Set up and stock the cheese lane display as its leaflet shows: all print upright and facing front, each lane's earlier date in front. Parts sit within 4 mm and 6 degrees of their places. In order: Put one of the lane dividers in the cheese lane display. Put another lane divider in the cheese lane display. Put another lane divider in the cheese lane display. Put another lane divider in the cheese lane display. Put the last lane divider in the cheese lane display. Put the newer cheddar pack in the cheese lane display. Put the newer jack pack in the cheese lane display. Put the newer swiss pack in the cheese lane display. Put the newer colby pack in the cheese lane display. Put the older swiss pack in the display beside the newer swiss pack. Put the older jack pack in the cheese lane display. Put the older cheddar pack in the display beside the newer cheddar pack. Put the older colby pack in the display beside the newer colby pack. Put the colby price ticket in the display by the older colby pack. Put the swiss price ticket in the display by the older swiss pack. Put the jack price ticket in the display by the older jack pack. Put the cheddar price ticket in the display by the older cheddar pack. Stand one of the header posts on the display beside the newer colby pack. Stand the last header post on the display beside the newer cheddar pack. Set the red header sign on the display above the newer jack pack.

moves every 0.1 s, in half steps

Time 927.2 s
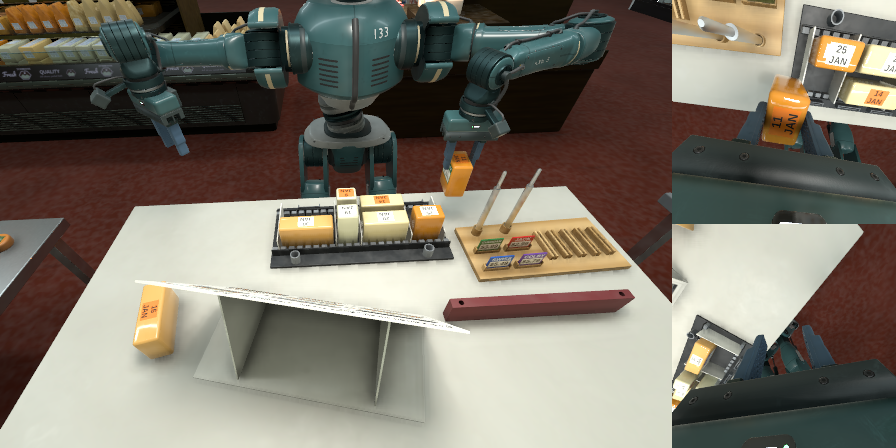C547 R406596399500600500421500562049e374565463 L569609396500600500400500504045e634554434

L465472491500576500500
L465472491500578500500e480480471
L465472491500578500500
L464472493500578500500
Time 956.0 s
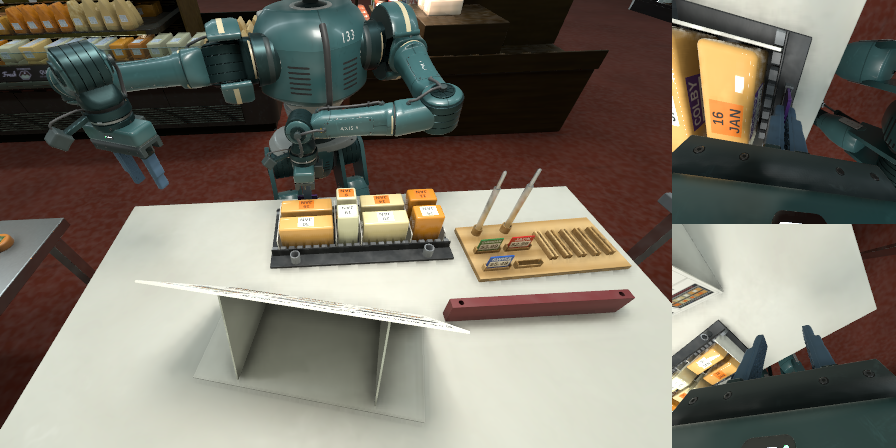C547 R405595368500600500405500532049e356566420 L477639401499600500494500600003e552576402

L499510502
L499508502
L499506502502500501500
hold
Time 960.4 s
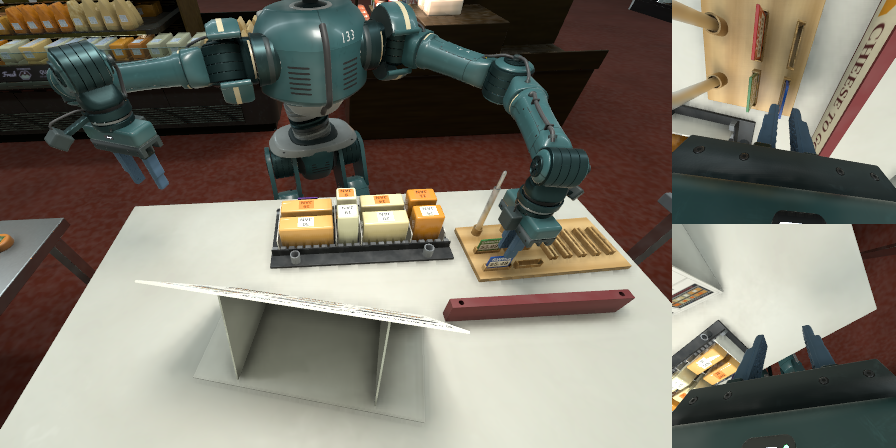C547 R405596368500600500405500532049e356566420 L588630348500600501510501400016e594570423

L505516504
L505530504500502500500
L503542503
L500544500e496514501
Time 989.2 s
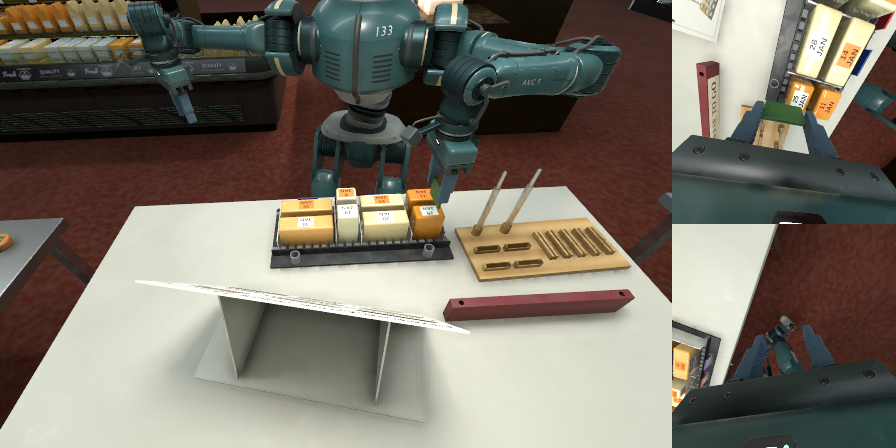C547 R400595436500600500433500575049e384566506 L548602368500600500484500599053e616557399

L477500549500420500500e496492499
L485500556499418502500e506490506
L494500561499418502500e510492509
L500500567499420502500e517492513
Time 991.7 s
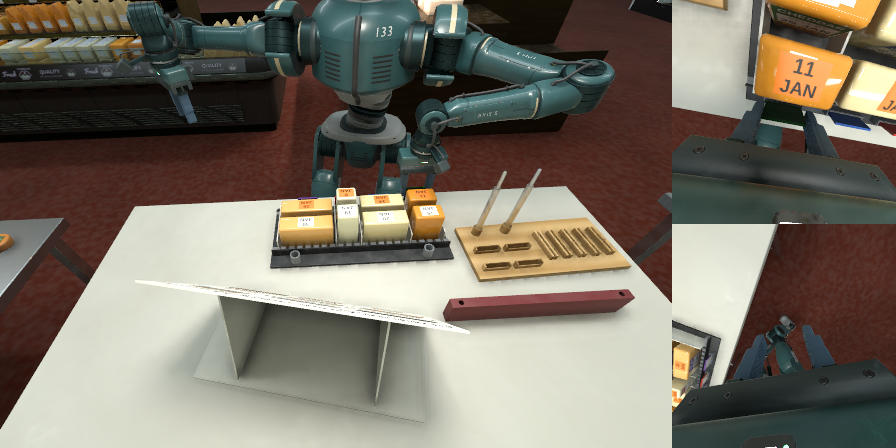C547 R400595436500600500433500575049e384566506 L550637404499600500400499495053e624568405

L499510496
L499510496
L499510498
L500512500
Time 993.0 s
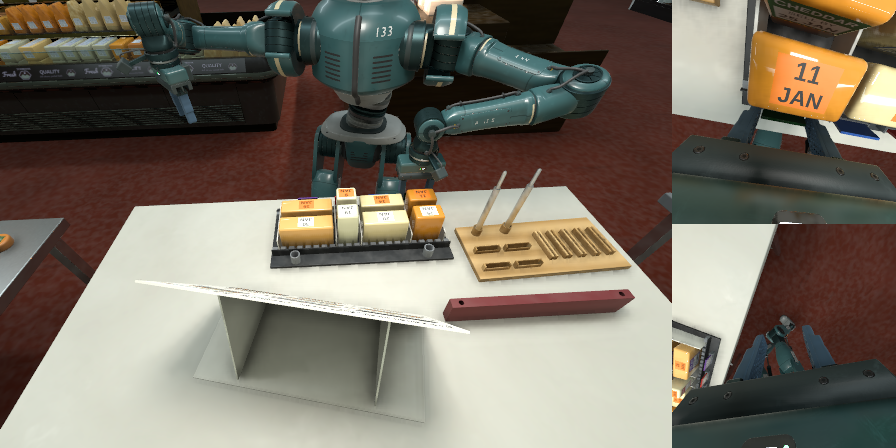C547 R400595436500600500433500575049e384566506 L550641404499600500400499495061e623570405

hold
L500492500
L500476500
L502458501
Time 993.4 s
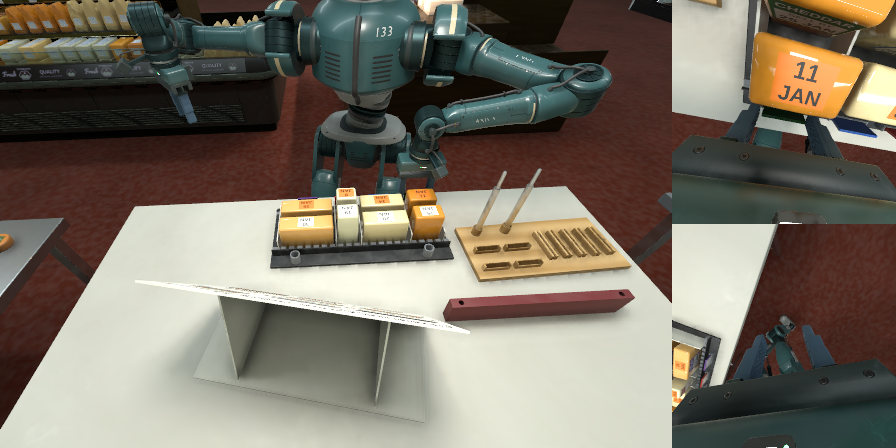C547 R400595436500600500433500575049e384566506 L550639404499600500400499495061e624569405

L502440499
L513426498500510500500
L532412497500524500500
L551406497500540500500
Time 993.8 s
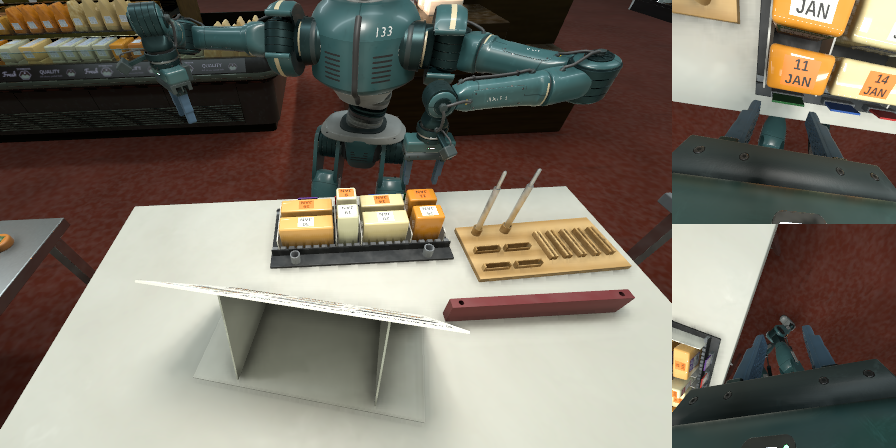C547 R400596436500600500433500575049e384566506 L553624404499600500400499503061e628563409

L564408495501552498500
L571412488501560498500
L572414478501566498500
L571418465501572498500
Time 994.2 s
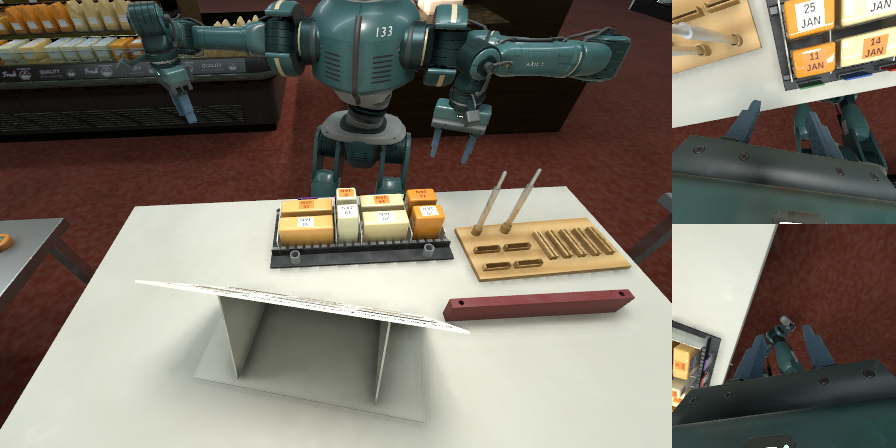C547 R400595436500600500433500575049e384566506 L567605402499600499410500543061e639559424

L568426454502578499500
L564440442502580499500e512492522
L555454429501580498500
L545470420499580498500
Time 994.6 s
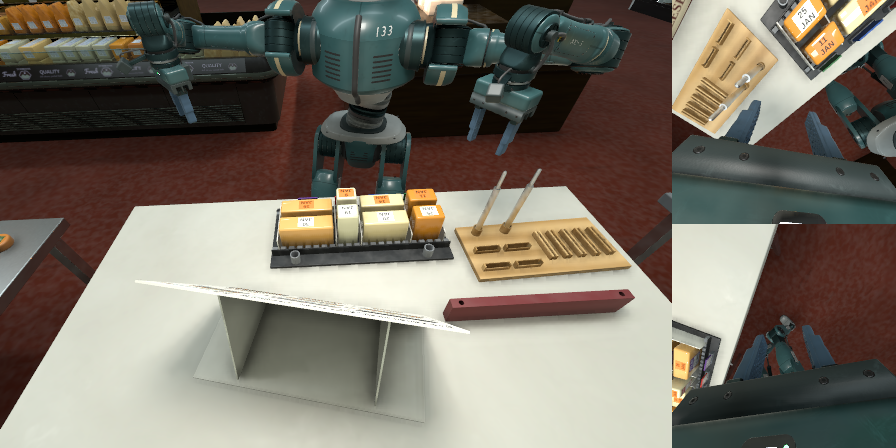C547 R400595436500600500433500575049e384566506 L580591390499600500447499585061e641558429

L535488412499580498500
L525508424501564498500
L514528454501538498500
L504530480498516499500
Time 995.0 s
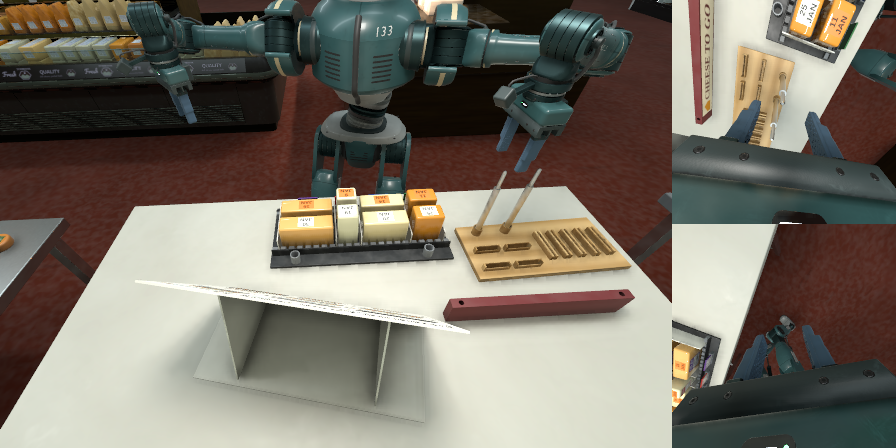C547 R400596436500600500433500575049e384566506 L586592376500600501489499599061e639558425

L500518494
hold
hold
hold
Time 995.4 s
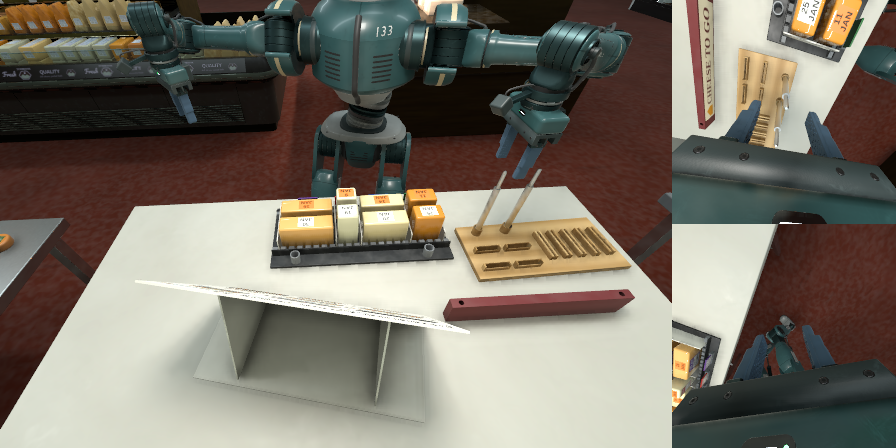C547 R400595436500600500433500575049e384566506 L586594376500600500491500600061e639559425

L499512502500500500469
L498524506
L498542506
L499554502
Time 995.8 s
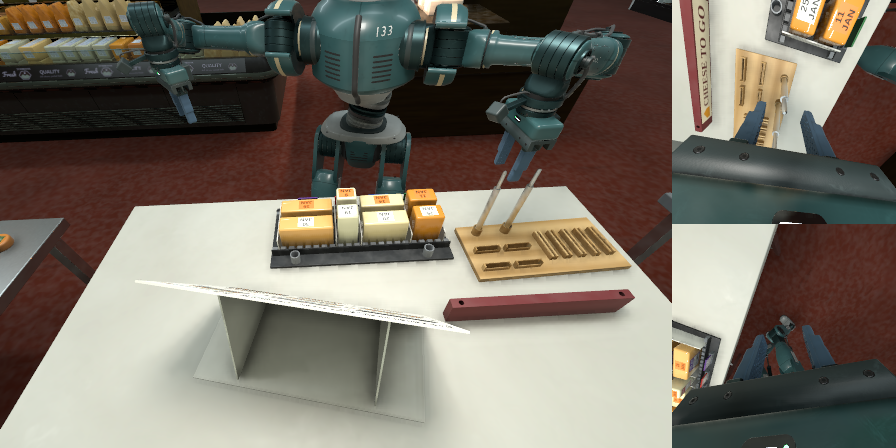C547 R400595436500600500433500575049e384566506 L586599376500600500491500600043e640560426

L500560500
L499558502
L499554502
L502548501
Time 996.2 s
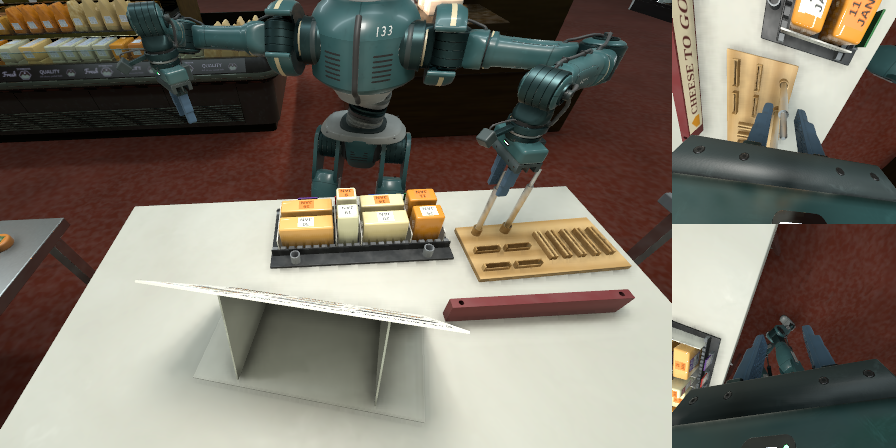C547 R400595436500600500433500575049e384566506 L586611376500600500491500600030e641563427

L502540501
L500528500
L500514500
L500504500
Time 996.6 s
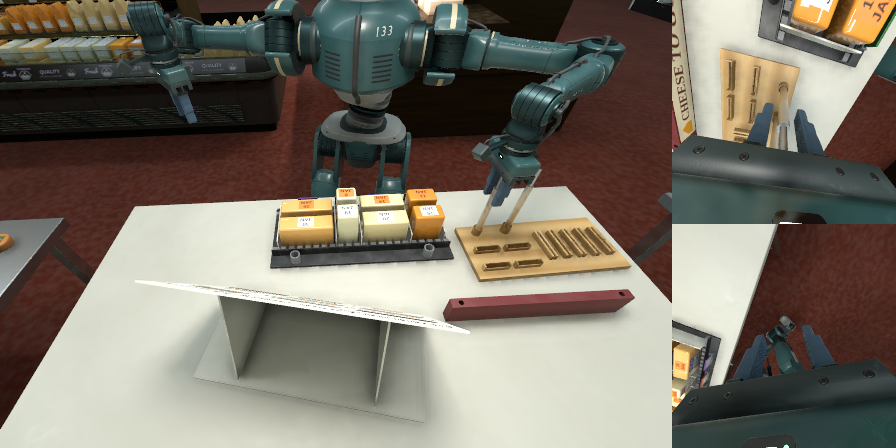C547 R400595436500600500433500575049e384566506 L586617376500600500491500600030e641564427

hold
hold
L500500500502500501470
hold
hold
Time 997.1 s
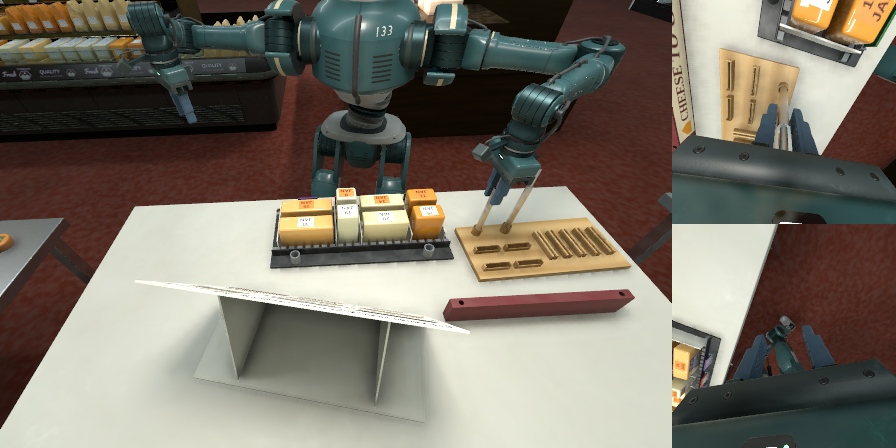C547 R400595436500600500433500575049e384566506 L586617376499600501491499600015e641564427

hold
hold
hold
L500492500
L500478500
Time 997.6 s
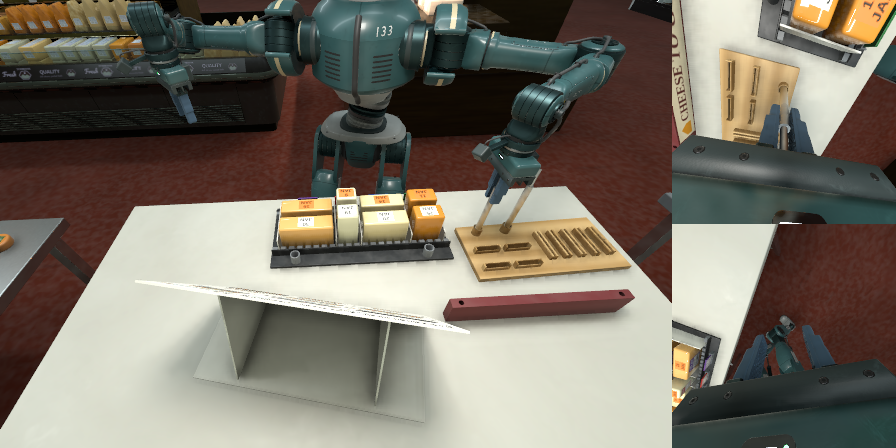C547 R400595436500600500433500575049e384566506 L586617376500600501491499600013e641564427

L499460498
L497444497e497482497
L481444482
L454454459
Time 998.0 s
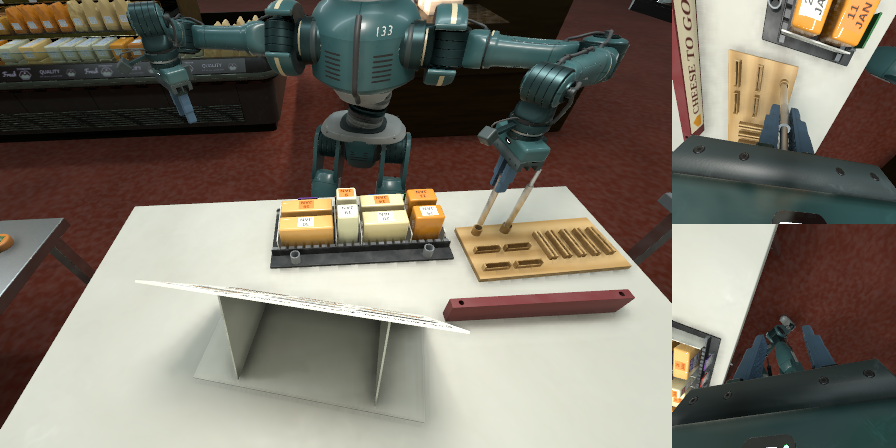C547 R400595436500600500433500575049e384566506 L584607375499600500491500600013e639561425

L431472439
L421488430498500499500
L416498433
L413500436498502499500e424486429
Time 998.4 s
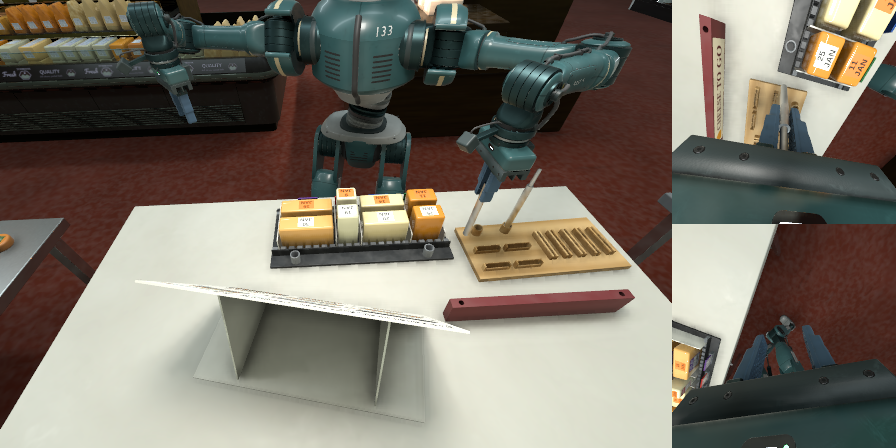C547 R400595436500600500433500575049e384566506 L569603362500600501491499600013e627558408

L409500441e419484436
L406498446
L401500453
L399500461498502501500
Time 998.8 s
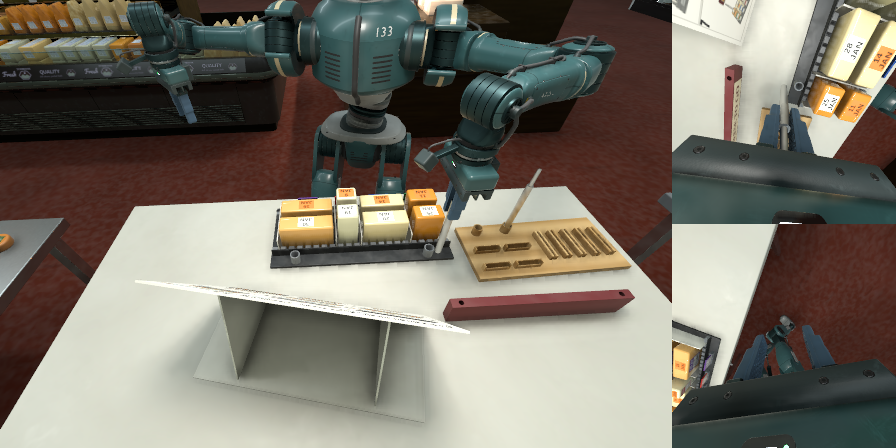C547 R400595436500600500433500575049e384566506 L549603350500600501492499600013e608555395

L397500468
L394500476
L394498484e403492475
L394498493498502499500e405488483
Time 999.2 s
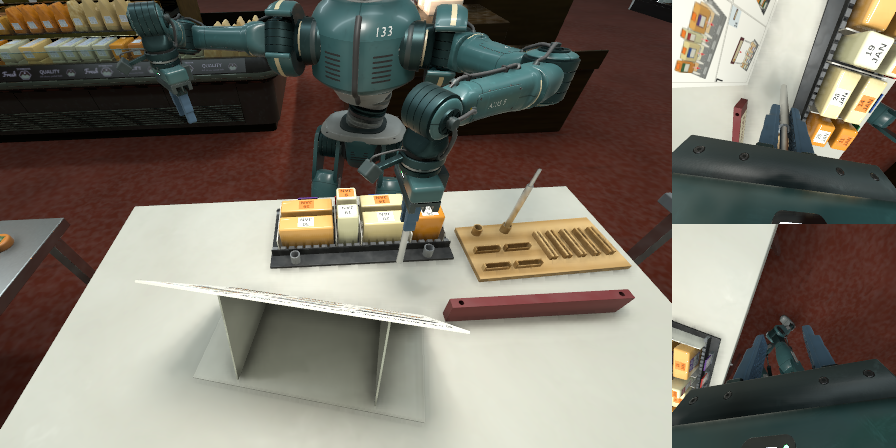C547 R400595436500600500433500575049e384566506 L527603345500600501493499600013e588555388

L394498499
L393500507
L393500515
L393500522
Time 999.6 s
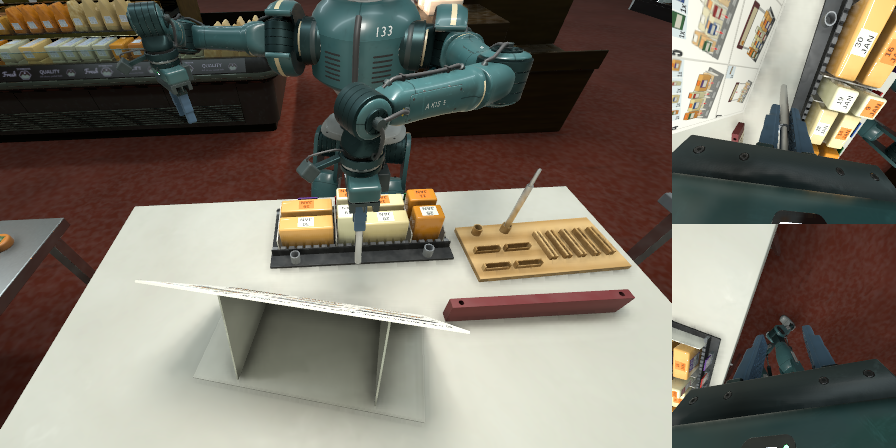C547 R400596436500600500433500575049e384566506 L505603346500600500494500600013e567554386

L396498527499502502500e406496513
L398498534e408492520
L401502537498502499500
L405510538
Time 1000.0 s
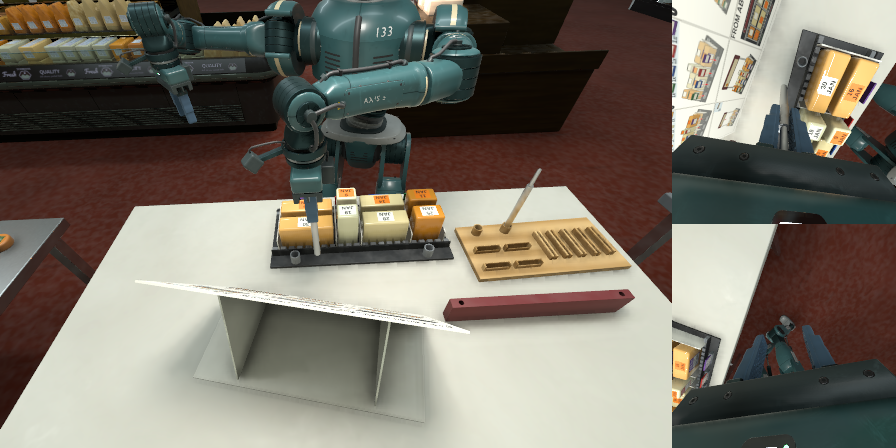C547 R400596436500600500433500575049e384566506 L483603352500600500495500600013e547554390

L426516532
L456524520499500502500
L483524507
hold
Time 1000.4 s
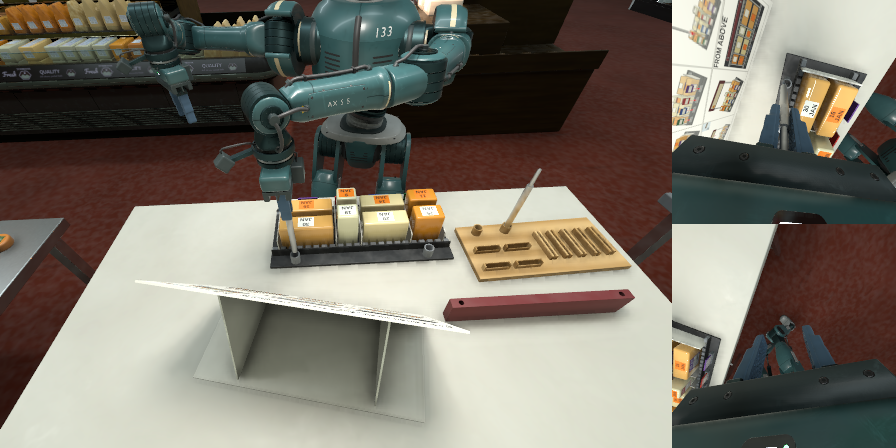C547 R400595436500600500433500575049e384566505 L472608357500600500495500600013e537557394

hold
hold
L498506506
L496514511
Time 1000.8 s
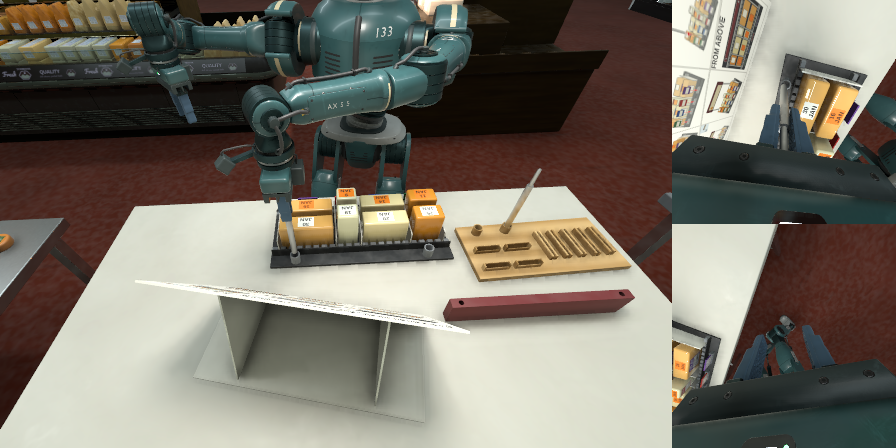C547 R400595436500600500433500575049e384566506 L472609357500600500495500600013e537557394

L497524510502502501500
L499530504
L500530500
L500528500
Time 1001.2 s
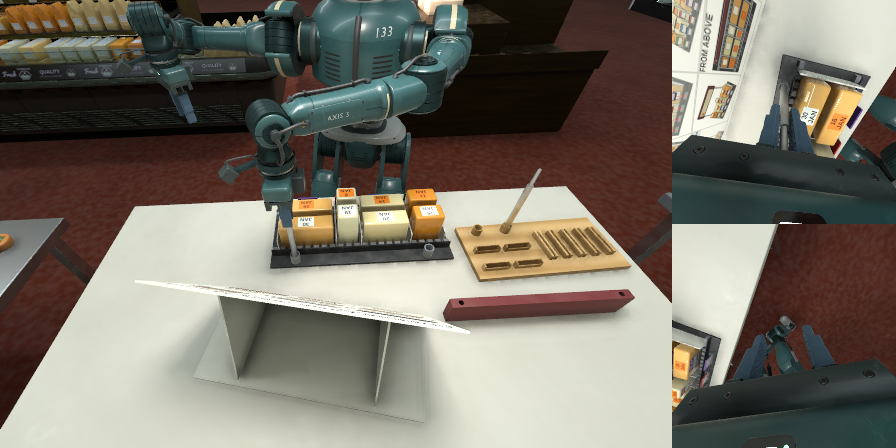C547 R400595436500600500433500575049e384566506 L472615358500600501496499600013e538560393

L500526500
L500520500
L500510500
hold
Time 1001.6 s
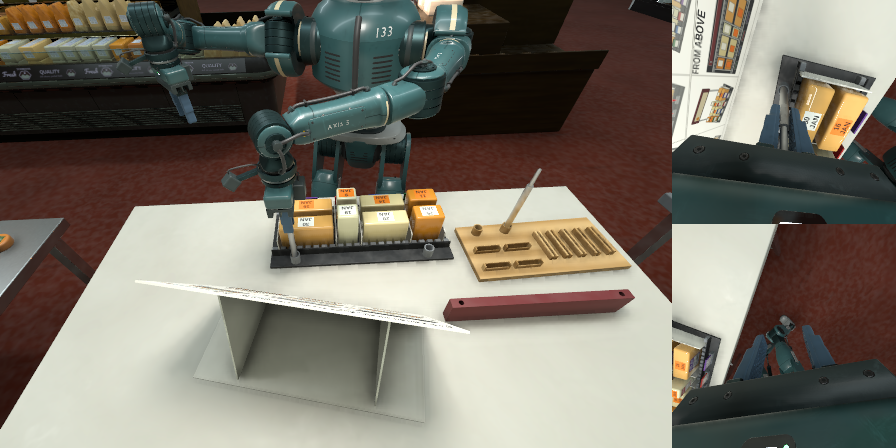C547 R400595436500600500433500575049e384566506 L472618358499600501496499600013e538563393

hold
hold
hold
L500500500500500500517
hold
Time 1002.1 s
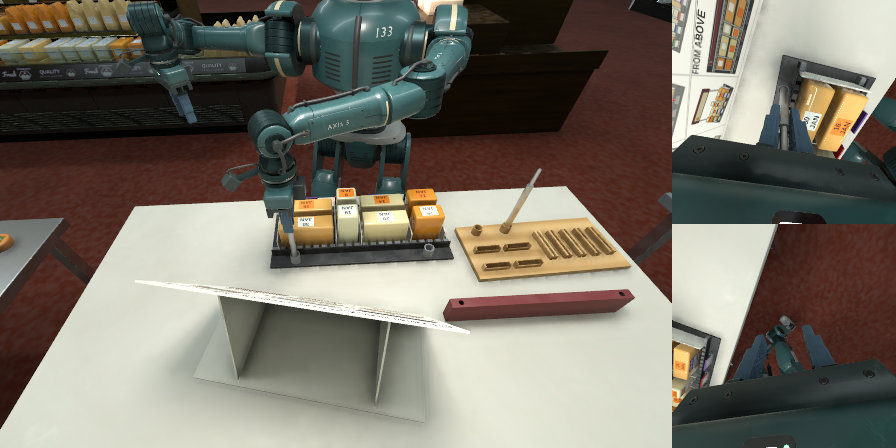C547 R400595436500600500433500575049e384566506 L472618358499600501496499600013e538563393

hold
hold
hold
hold
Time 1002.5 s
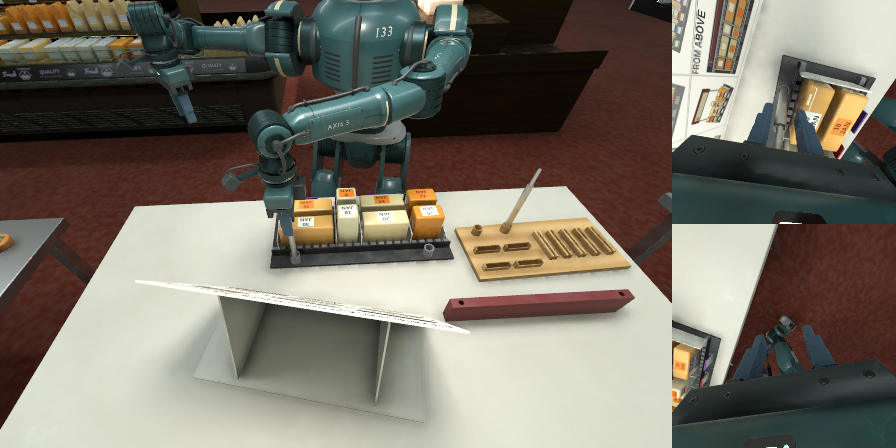C547 R400595436500600500433500575049e384566506 L472618358499600501496499600030e538563393

L500494500
L500480500
L500462500
L500446500e499464504
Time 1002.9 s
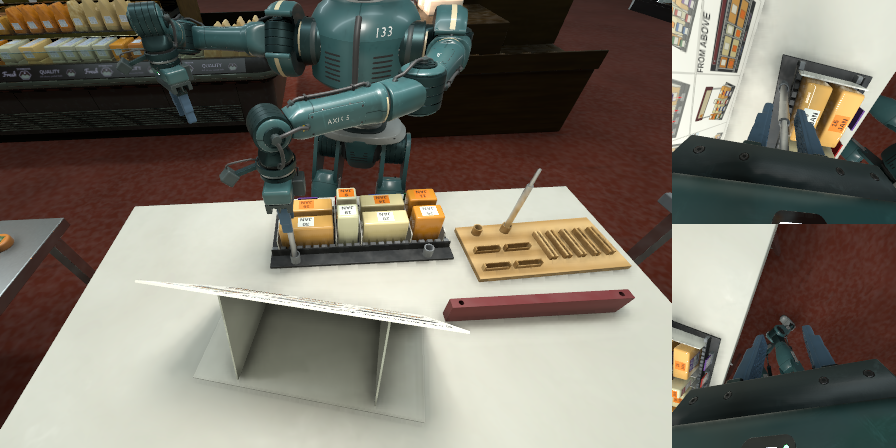C547 R400595436500600500433500575049e384566506 L472614358499600501496499600030e538561393

L500436500
L500434500
L500434500500498500500
L504434501
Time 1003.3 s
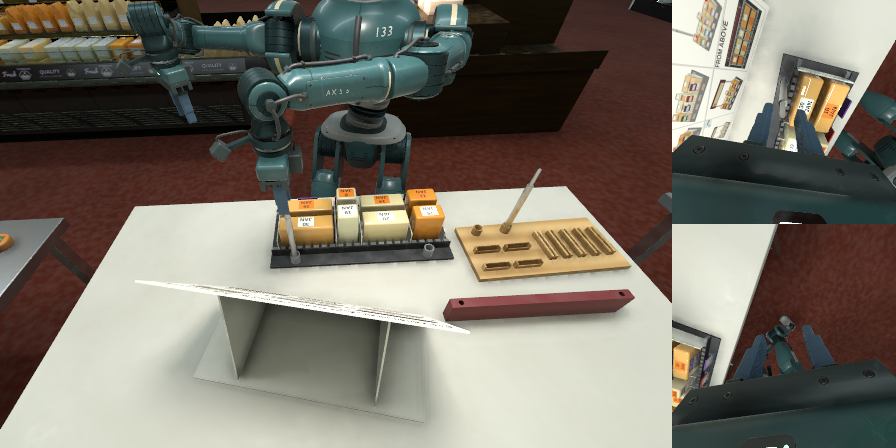C547 R400596436500600500433500575049e384566506 L472601358499600501495499600030e537553395

L520438504500494500500
L556450509500480500500
L588464512500468500500
L609482514500462500500e628482466
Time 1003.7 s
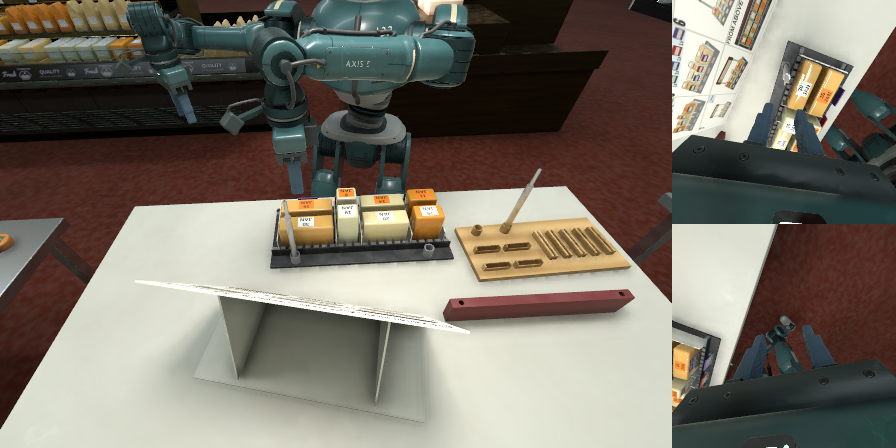C547 R400596436500600500433500575049e384566506 L482590360499600500483500599030e549548391

L614496518502460501500e631490475
L616502519502460501500e627494487
L616502519502460499500
L616502519502460499500
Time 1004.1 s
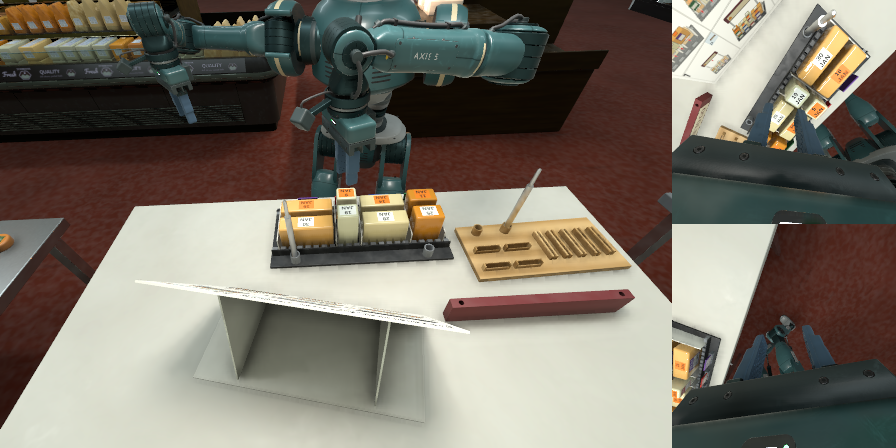C547 R400596436500600500433500575049e384566506 L505589364499600500456500590030e576546388

L616502519500458500500
L618502519500458500500
L618502519502460499500e609502533
L616502519502460499500
